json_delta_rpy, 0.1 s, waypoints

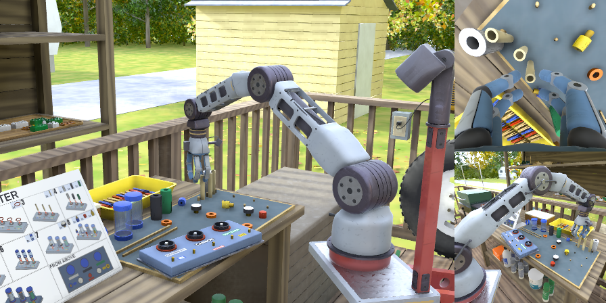R 660 -626 100, 0 0 -100, -21 98 0, 29, tips 18 -22 146, 18 23 146, -18 23 146, -18 -21 146. Base. Camera 914 1265 670, -18 -95 -24, -98 18 1

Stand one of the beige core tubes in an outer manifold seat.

{"arm": {"position": {"x": -0.1, "y": 0.3, "z": -3.0}, "grip": 0.22, "thumb": {"thumb_x": 0.0, "thumb_y": -0.2, "thumb_z": 0.0}, "index": {"index_x": 0.0, "index_y": -0.8, "index_z": 0.0}, "middle": {"middle_x": 0.0, "middle_y": 0.5, "middle_z": 0.1}, "ring": {"ring_x": 0.0, "ring_y": 0.6, "ring_z": -0.2}}}
